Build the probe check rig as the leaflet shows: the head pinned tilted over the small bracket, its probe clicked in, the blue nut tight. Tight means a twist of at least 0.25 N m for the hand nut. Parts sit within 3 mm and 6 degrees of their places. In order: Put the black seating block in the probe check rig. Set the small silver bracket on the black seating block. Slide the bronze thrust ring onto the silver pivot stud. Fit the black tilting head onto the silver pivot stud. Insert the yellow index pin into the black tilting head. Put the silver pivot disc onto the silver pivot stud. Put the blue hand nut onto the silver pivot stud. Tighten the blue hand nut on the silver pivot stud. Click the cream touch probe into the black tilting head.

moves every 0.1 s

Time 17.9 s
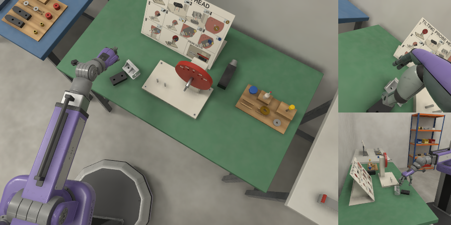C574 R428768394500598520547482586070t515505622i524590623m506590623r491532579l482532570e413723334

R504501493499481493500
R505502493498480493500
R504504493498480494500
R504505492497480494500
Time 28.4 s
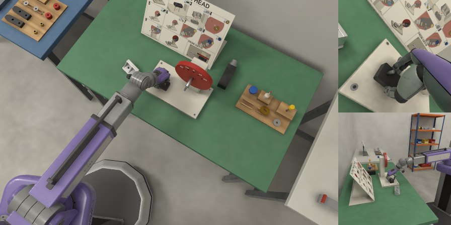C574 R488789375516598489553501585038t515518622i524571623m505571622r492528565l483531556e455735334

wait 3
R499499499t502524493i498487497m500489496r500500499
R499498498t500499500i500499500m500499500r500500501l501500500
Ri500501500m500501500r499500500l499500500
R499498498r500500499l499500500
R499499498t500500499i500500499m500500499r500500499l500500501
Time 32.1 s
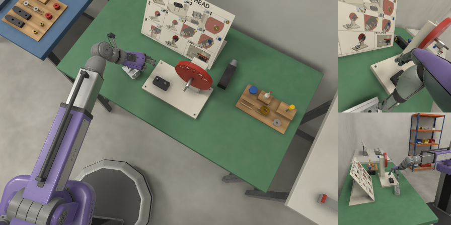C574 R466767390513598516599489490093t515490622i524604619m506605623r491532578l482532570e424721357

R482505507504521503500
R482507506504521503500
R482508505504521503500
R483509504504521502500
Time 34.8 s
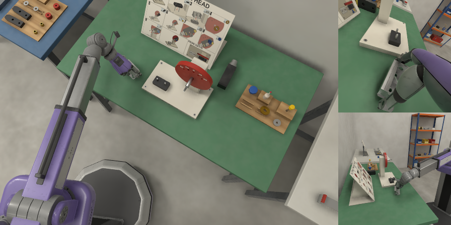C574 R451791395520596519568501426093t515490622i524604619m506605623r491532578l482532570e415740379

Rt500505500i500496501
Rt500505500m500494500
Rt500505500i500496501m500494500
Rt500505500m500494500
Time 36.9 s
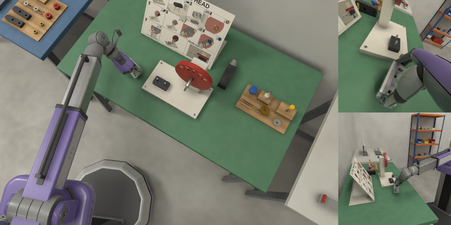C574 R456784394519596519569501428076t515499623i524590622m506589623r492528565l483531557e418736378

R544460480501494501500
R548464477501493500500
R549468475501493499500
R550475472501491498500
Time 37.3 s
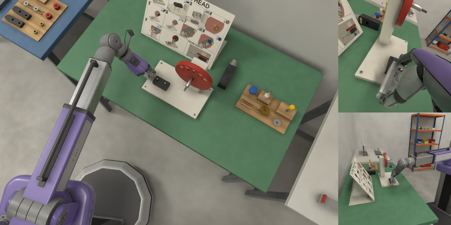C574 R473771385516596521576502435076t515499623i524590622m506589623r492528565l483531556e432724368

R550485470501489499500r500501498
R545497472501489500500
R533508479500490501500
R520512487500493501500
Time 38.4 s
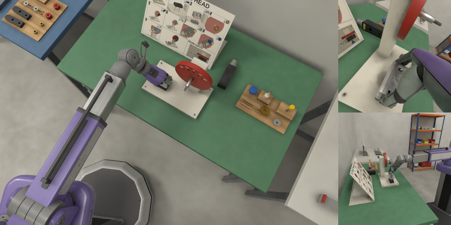C574 R490773375512596524585503447076t515499623i524590622m506589623r492529564l483531556e447724352

R500502499499500500500
R500504499498500500500
R499505500498500501500
R499505499
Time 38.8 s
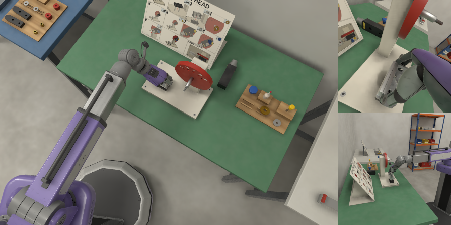C574 R490774375511597523585502447076t515499623i524590622m506589623r492529564l483531556e447725353

R500505499
R500505499
R500505499
R500505499
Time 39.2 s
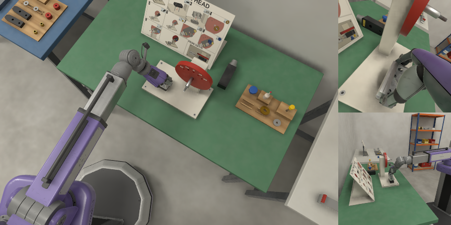C574 R490777375511597522585503447076t515499623i524590622m506589623r492529564l483531556e448727353

R500505499
R500505499
R499505499
R499505499
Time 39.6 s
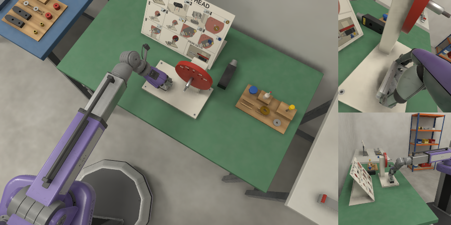C574 R490779375511597522585503447076t515499623i524590622m506589623r492529564l483531556e448729353

R500506499
R500505499
R500503499
hold
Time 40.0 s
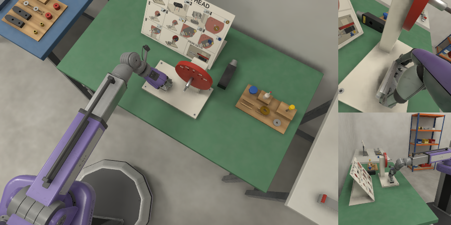C574 R490781375511597523585503447076t516499623i524590622m506589623r492529564l483531556e448731353

R500499499
R500499500
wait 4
Rt503548491i498475500m500481498
R499499500t501524499i499488501m500491500
Rt500499500i500499500m499500500r500499500
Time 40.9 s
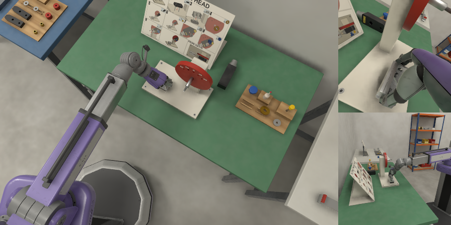C574 R490781375511597522585503447077t515499623i524592622m506590623r492529564l483531556e448731353

R499498500i500499500m499500500r500500499
R498499500i500499500m500500499r500500499
Ri500500501m500500499r500501500
R498498500i500501500m500501500
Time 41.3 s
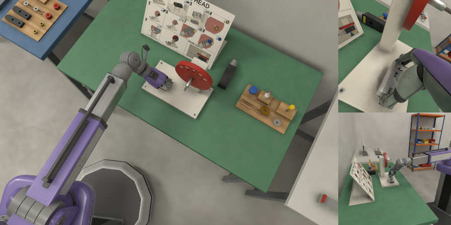C574 R489781375511597522585503447082t515497623i524596621m506592622r493529564l483531556e447731353

R499491500i500502499m500505500r500500501l500500502
R499482499t500497500i499505499m500513501r499501505l500500506
R499471498t500495499i499507498m500512500r499501506l500500509
R499466498t500494499i499507498m500507500l500499507
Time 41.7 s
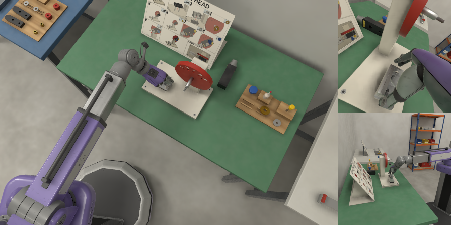C574 R489773375511597522585503447093t515494623i524602620m506604623r492530571l483531563e447726353

R499475498i500503499r500501503l500501507
R500488499r500501503l500501506
Rr499501503l500502505
Rt500499500r499501503
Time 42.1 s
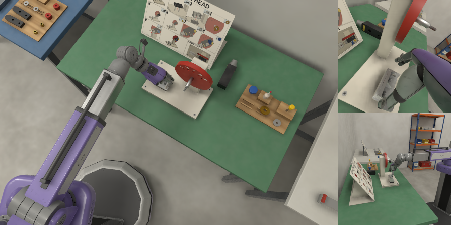C574 R489769375511597522585503447093t515491622i524604619m506605623r492531575l482531569e447721353

Rl500501502
R499494497t500504500i500497501m500496500r500500502
R497484492499502500500t500508500i500493502m500493500
R495472484499504500500t500510500i500491503m500490500
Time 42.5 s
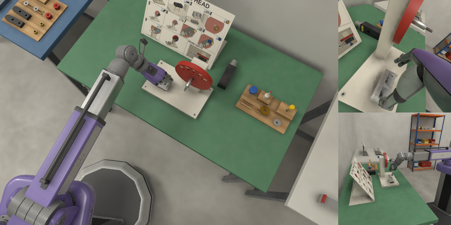C574 R488767374511597522584503447091t515495622i524601620m506602623r491532578l481532570e446719352

R494462476499506501500t500510500i500492502m500490500
R494457469500508502500t500510500i500493502m500489500
R495456464500510503500i500492501m500490500
R498458461500510503500t500502500i500492501m500495500
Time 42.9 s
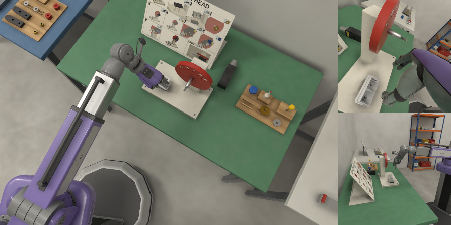C574 R486750362511597520578505437065t515507622i524588623m506587623r491532578l481532570e445706345

R501460459501511504500t500501500m500497500
R507463458502511505500
R514467457502512506500t500502500
R520475462502510505500i500499500m500498500
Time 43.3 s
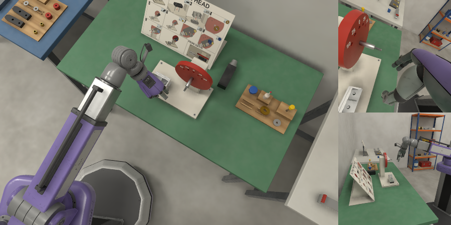C574 R489737346507597522567511427062t515508622i524585623m506585623r491532578l481532570e449693334

R523485472501508505500t500510499i500494500m500494499r500499497l501500498
R520494484500505503500t500501500i500501500m501500500r500499500l501500500
R511498493i500502500
R504500498500501500500m500503500r500500501
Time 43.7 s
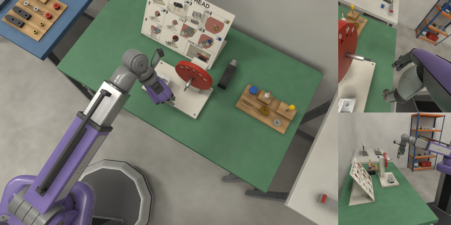C574 R495734340505597522563514423057t515511622i524584623m507584623r491531578l482532570e457689329

R500500499
hold
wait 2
B500498500
B499491500
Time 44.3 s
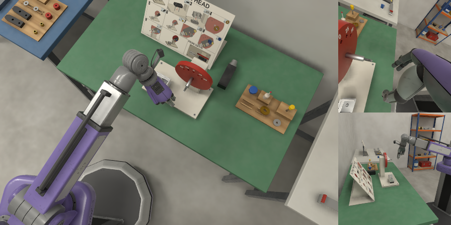C574 R495734340505597522562514423060t515510622i524585623m506585623r491531578l482532570e458689328

B499480500
B498469500
B497459500
B496451500
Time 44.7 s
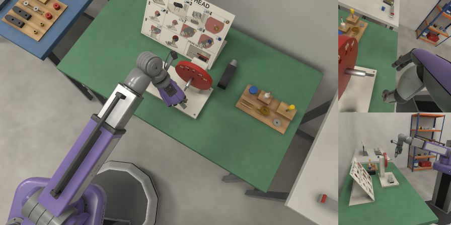C574 R509734337506597522562514423060t515510622i524585623m506585623r491531578l482532570e469689326

B496444500
B496438500
B495432500
B495430500
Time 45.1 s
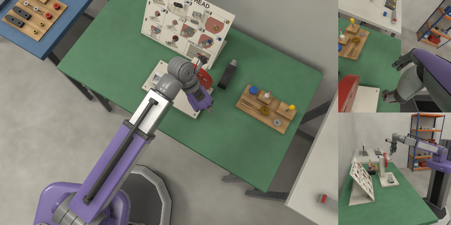C574 R531734333505597522562514423060t515510622i524585623m506585623r491531578l482532570e494689321

B495428500
B495430500
R499499500 B495431500
B495435500
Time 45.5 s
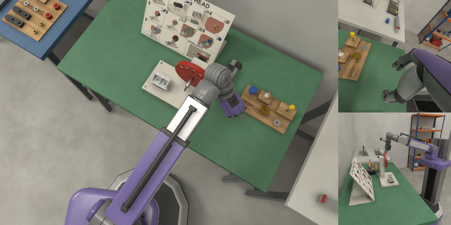C574 R563734327505597522562514423060t515510622i524585623m506585623r491531578l482532570e522689316

B496441500
B496448500
B497456500
B498465500
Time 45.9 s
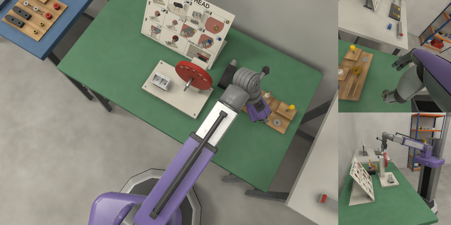C574 R583734323505597522562514423060t515510622i524585623m506585623r491531578l482532570e544689311

B498476500
B499487500
hold
hold
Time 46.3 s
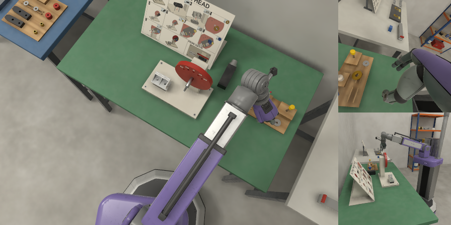C574 R588734322505597522562514423060t515510622i524585623m506585623r491531578l482532570e550689310

hold
hold
R506506505499500500500
R512514511497500501500
